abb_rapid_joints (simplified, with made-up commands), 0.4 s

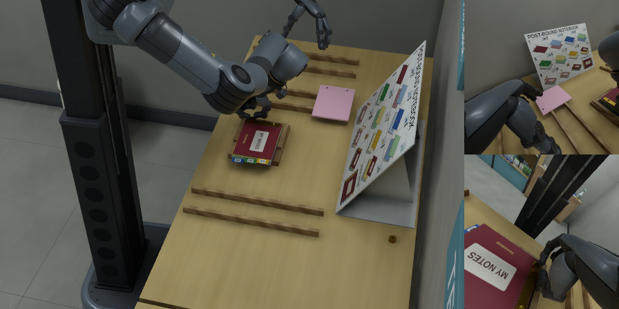R joints 52 18 -83 88 90 -79 -97, 321 58 47, 2 0 -100, -99 12 -2, 0, tips 16 34 106, 25 57 108, 6 44 67, -13 40 59. L joints -16 67 -8 118 85 -43 6, 435 299 158, -17 -45 -88, -96 27 5, 96, tips 17 12 122, 29 -105 124, 6 -107 125, -18 -107 121. Torso joints 850. Base. Camera 551 -1443 1288, -14 73 -67, 98 17 -2
T_ROB_R: MoveAbsJ [51.9,17.9,-83.4,88.2,90.2,-78.8,-97.3], v10, fine, tool0;
T_ROB_R: g_MoveTo 0.0;
T_ROB_R: Set_thumb [15.6,33.9,106.0];
T_ROB_R: Set_index [24.9,56.7,107.5];
T_ROB_R: Set_middle [5.6,44.1,66.6];
T_ROB_R: Set_ring [-13.3,40.4,59.1];
T_ROB_L: MoveAbsJ [-16.4,66.9,-7.9,117.9,84.6,-42.9,5.9], v10, fine, tool0;
T_ROB_L: g_MoveTo 96.0;
T_ROB_L: Set_thumb [17.2,12.0,121.7];
T_ROB_L: Set_index [29.0,-105.2,123.8];
T_ROB_L: Set_middle [5.6,-106.5,124.8];
T_ROB_L: Set_ring [-18.0,-106.6,120.8];
Set_torso [850.3];
Set_base [0.0,0.0,0.0];

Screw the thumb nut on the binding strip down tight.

T_ROB_R: MoveAbsJ [40.5,32.4,-79.5,103.9,75.2,-54.4,-56.0], v200, fine, tool0;
T_ROB_R: Set_thumb [18.1,38.5,104.9];
T_ROB_R: Set_index [24.6,51.5,107.1];
T_ROB_R: Set_middle [5.6,45.1,63.7];
T_ROB_R: Set_ring [-13.4,42.2,57.0];
T_ROB_L: MoveAbsJ [-16.6,67.0,-7.7,118.1,84.6,-42.9,6.0], v10, fine, tool0;
T_ROB_L: Set_thumb [17.0,12.7,122.0];
T_ROB_L: Set_index [28.5,-104.9,123.9];
T_ROB_L: Set_middle [5.6,-107.3,124.3];
T_ROB_L: Set_ring [-18.0,-105.7,121.3];
